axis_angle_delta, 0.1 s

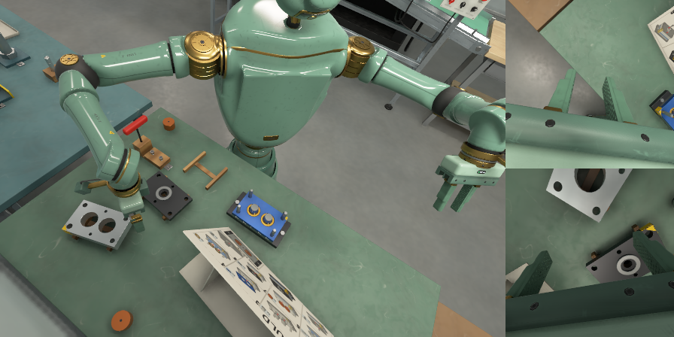R 405 -459 121, 3 -8 -100, -96 -28 0, 109. L 581 288 312, 46 -8 -89, -17 -99 0, 37. Base. Camera 729 -293 798, -51 22 -83, 19 97 14

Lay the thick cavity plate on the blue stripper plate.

right position: -0.2 -3.9 -0.7; rotation: 0.09 0.01 -1.00 14.4
left position: 0.0 0.0 0.0
base: 0.0 0.0 0.0
